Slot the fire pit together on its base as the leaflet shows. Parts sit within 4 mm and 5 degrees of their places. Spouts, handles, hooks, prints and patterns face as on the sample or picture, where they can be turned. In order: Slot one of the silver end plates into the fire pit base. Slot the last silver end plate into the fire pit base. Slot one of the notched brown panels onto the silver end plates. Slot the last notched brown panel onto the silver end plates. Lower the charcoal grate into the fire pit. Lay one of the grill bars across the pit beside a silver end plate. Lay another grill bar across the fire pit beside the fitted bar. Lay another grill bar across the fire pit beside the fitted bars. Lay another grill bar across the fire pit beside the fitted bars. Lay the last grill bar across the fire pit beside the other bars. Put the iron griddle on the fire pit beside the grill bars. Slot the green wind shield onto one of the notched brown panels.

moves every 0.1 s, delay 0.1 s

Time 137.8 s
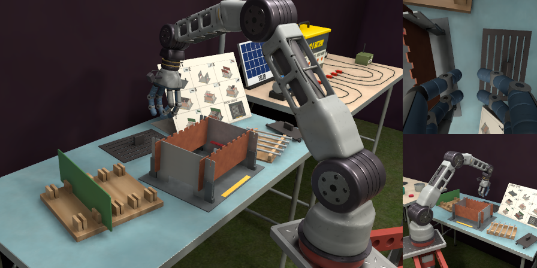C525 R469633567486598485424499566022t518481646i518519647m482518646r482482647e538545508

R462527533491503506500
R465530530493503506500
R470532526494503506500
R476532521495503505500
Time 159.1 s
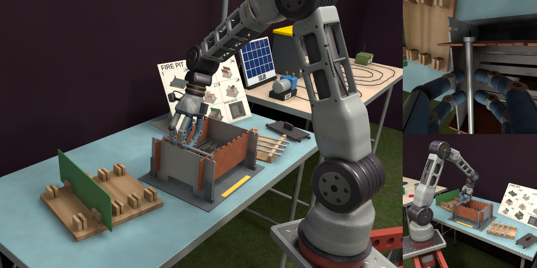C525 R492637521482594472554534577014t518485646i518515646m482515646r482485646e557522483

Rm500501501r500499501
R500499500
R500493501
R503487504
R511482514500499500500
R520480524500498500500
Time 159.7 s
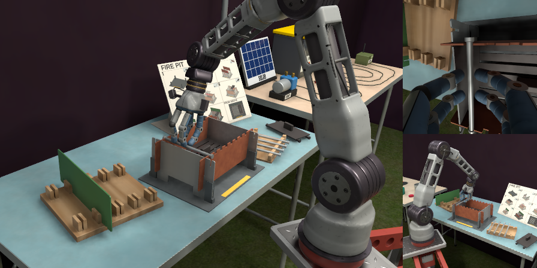C525 R494632523482594472554534577014t518485646i518515646m482515647r482485647e559521483

R527483534500498500500
R531488538500498500500
R534492541500498500500
R535493542500497500500
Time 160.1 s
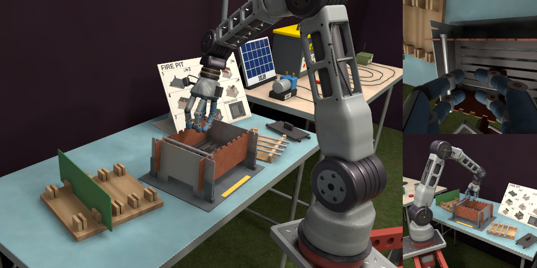C525 R506627537482594471552534579014t518485646i518515646m482515647r482485647e564521487

R535495543
R535497543500498500500
R535501543500498499500
R535504542500497499500
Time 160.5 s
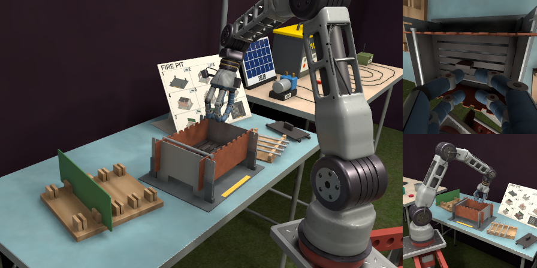C525 R521625554482594470549534580014t518485646i518515646m482515647r482485647e568524496

R535508542500497500500
R535510542501497500500
R534514541
R533516540500498500500
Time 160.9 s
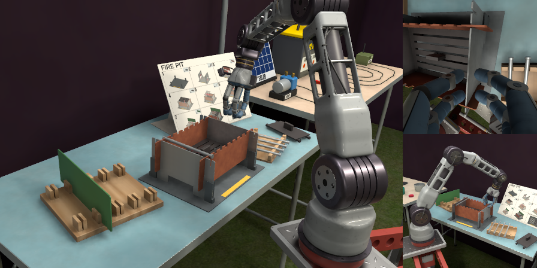C525 R535629571484594470546534582014t518485646i518515646m482515647r482485647e571530508

R533519540500498500500
R532522540500498500500
R531524538501498499500
R531525538501497499500
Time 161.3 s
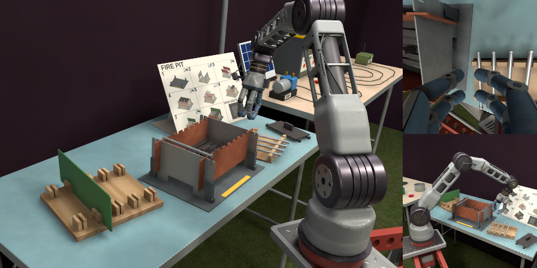C525 R549638586484594469544535583014t518485646i518515646m482515647r482485647e576540521

R529524536
R529524535500498500500
R526523532
R523522528500498500500
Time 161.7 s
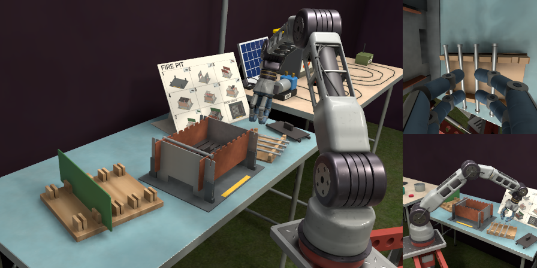C525 R561647600485594469541535584014t518485646i518515646m482515647r482485647e580552533

R516519519
R509515510
R503509504
hold
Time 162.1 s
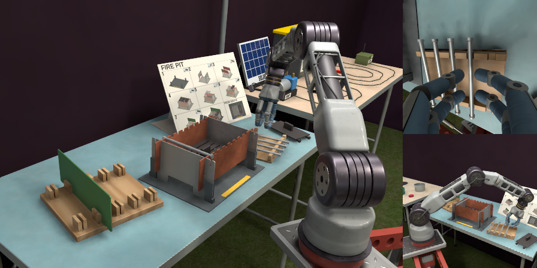C525 R566653605486594468540535585014t518485646i518515646m482515647r482485647e582559538

hold
hold
R499505498t500498500i500502500m500502500r500498500
R498511496i500503500
R498517494
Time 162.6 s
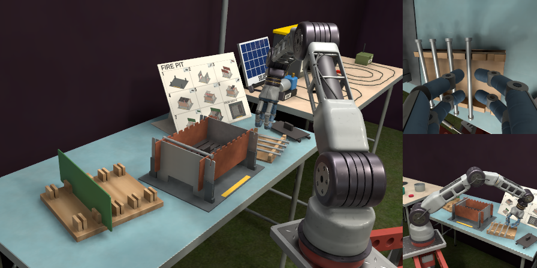C525 R565655605486594469540534585016t518484646i518515646m482516647r482484647e582559538

R498518493
R498517494
R498514496
R499508497
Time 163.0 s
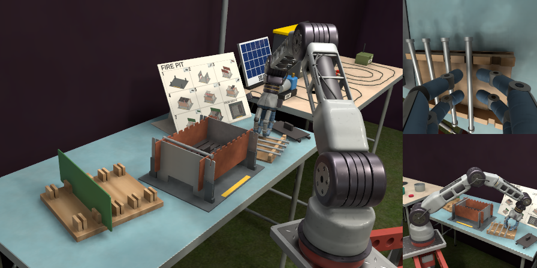C525 R564662603486594468540535585019t518483646i518517646m482517647r482483647e581560539

R499503499
hold
hold
hold
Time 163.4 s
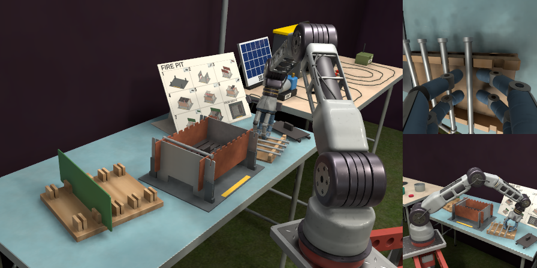C525 R564663602486594469540535585019t518483646i518517646m482517647r482483647e581560539

Rt500503500i500497500m500496500r500504500
Rt500505500i500496500m500495500r500506500
Rt500505500i500496500m500495500r500506500
Rt500505500i500496500m500495500r500506500
Rt500505500i500496500m500495500r500506499
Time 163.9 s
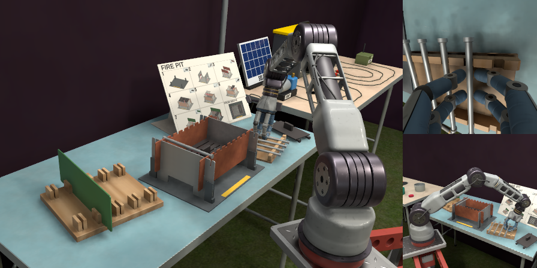C525 R564663602486594469540535585009t518488647i518513646m482512647r482489647e581560539

Rt500502500i500496500m500499499r500501499
Ri500499500m500497499r500503499
Rt500505498i500494498m500491497r500509497
Rt500509496i500489495m500487494r500514494
Rt500510495i500487494m500485493r500515493
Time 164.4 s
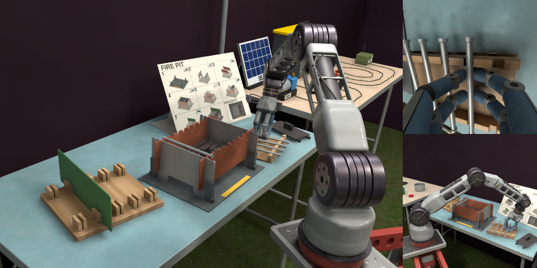C525 R564663602486594469540535585006t518490647i518512647m482511647r482490647e581560539

hold
Rr500514494
Rm500486494
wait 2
R500494500
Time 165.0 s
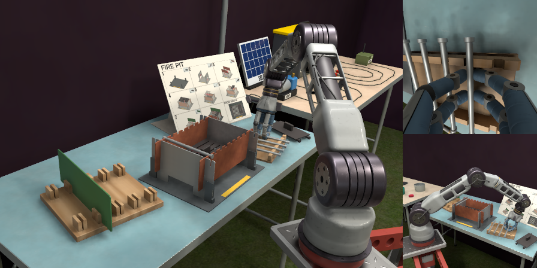C525 R564663602486594469540535585004t518491646i518511646m482511647r482491647e581560539

R500487499
R497476497
R493469492
R486463484500501500500
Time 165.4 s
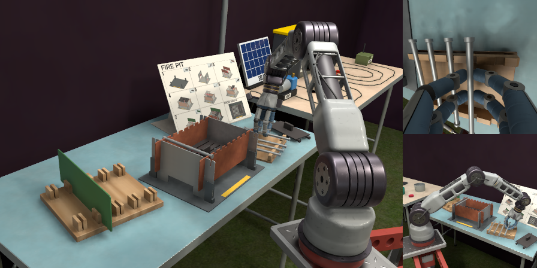C525 R563657601486594469540534585004t518491646i518511646m482511647r482491647e581555536

R479464476500502500500
R473466469500502500500
R471469466500502500500
R470471464500502500500
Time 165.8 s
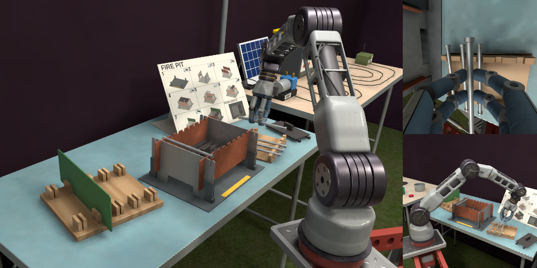C525 R554643591485594469542534584004t518491646i518511646m482511647r482491647e577543524

R469472463499503500500
R467474461499503500500
R466477460
R466480460500502500500
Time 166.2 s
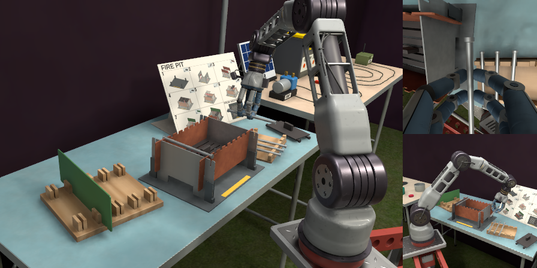C525 R541632577484594470545534582004t518491646i518511646m482511647r482491647e572532511

R466483460500503500500
R465487458499503500500
R464491458499503500500
R463495458500503500500
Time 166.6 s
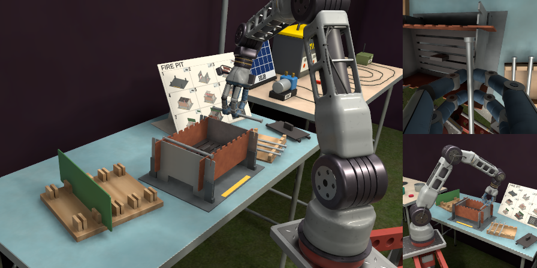C525 R527626560484594470548534581004t518491646i518511646m482511647r482491647e569525498

R464498457500503500500
R464503458
R465506459499502500500
R467507461499503500500
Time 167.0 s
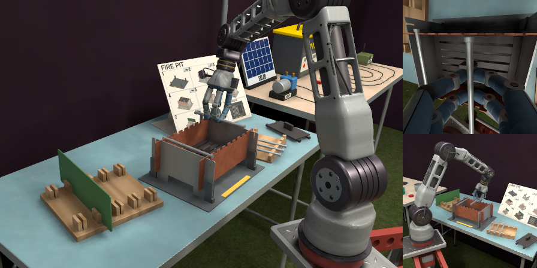C525 R511626544483594471551533579004t518491646i518511646m482511647r482491647e565522489

R470506464500503500500
R473507469500502501500
R477507474500502501500
R486509483
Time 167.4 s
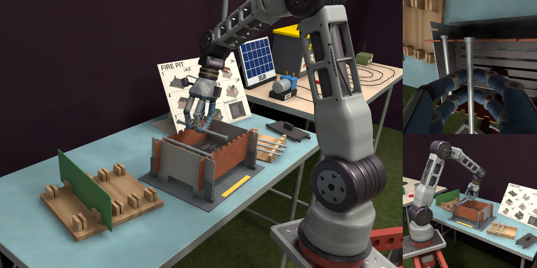C525 R499629530482594472554533577004t518491646i518511646m482511647r482491647e561521484

R493509491
hold
R499502499
hold
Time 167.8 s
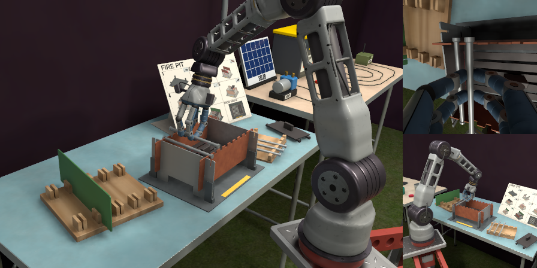C525 R496631527482594472555534577004t518491646i518511646m482511647r482491647e560521484

R500500500
hold
R500502500
R500505500
R500508500
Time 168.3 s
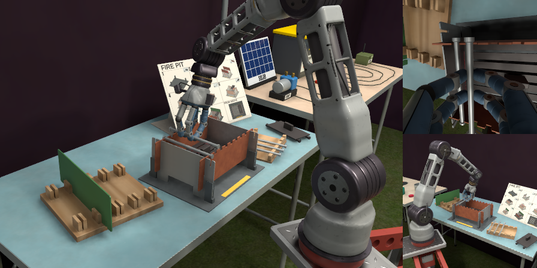C525 R496632527482594472555534577004t518491646i518511646m482511647r482491647e559522484

R500509500
R500509501
R500509500
R500506500
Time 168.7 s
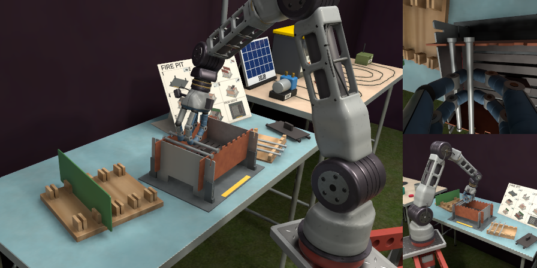C525 R496636527482594472555534577004t518491646i518511646m482511647r482491647e558523486

R500503500
hold
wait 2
Rt500504498i500493497m500492497r500507497
Rt500501500i500499500m500499500r500501500
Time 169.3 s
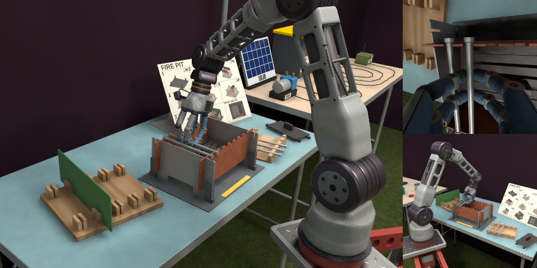C525 R496637527482594472555534577004t518490646i518511646m482511647r482491647e558523486

Rt500499500i500501500m500501500r500499500
hold
Rt500499499i500501499m500501499r500500499
Ri500501500r500499500
Rt500497500i500503500m500503500r500497500
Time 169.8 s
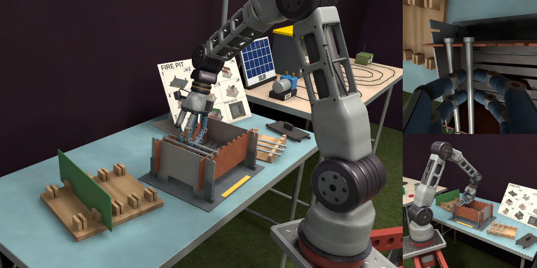C525 R496637527482594472555534577009t518488646i518513646m482513646r482488647e558523486

Rt500498500
Ri500501500r500497500
Rt500499500
hold
hold
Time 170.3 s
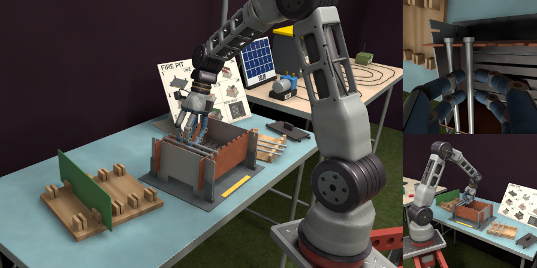C525 R496637527482594472555534577013t518486646i518515646m482515647r482485647e558523486

R501493501
R503485504
R512479515500499500500
R523480527500498500500i500500501
R532483536500498500500
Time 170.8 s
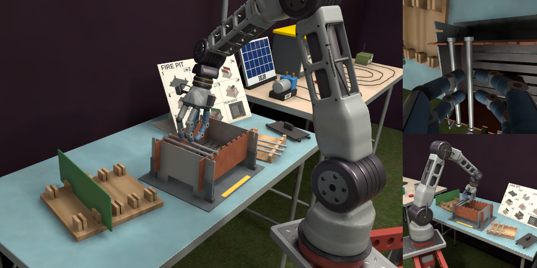C525 R499631530482594472554534577013t518485646i518515646m482515647r482485647e562522486

R535487540500497500500
R537491542500497500500
R538494543500497500500
R539498543500497499500
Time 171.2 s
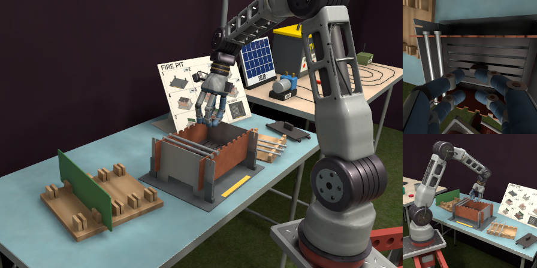C525 R514626546482594471551534579013t518485646i518515647m482515647r482485647e567523493

R539502544500497499500
R538508543500497500500
R538513543500497500500
R537518542500497500500
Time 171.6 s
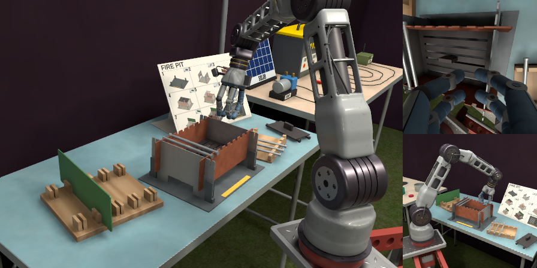C525 R530627563483594470547535581013t518485646i518515647m482515647r482485647e571528504

R536521541501497500500
R535525539501497500500
R534528538500497500500
R532529537500497499500
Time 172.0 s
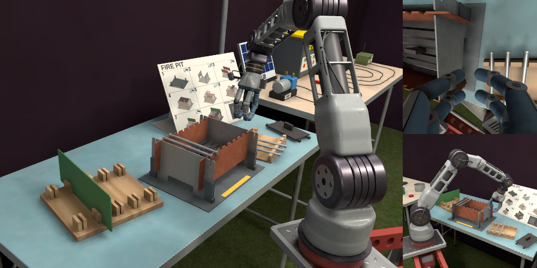C525 R545636579484594469544535583013t518485646i518515647m482515647r482485647e575537518

R531528535501497499500
R528527532501498500500
R526526529500498500500
R518522520
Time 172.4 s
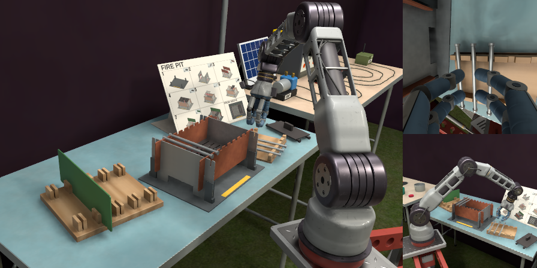C525 R558647592485594468541535584013t518485646i518515647m482515647r482485647e579548530

R509517511501499500500
R503510504
hold
hold
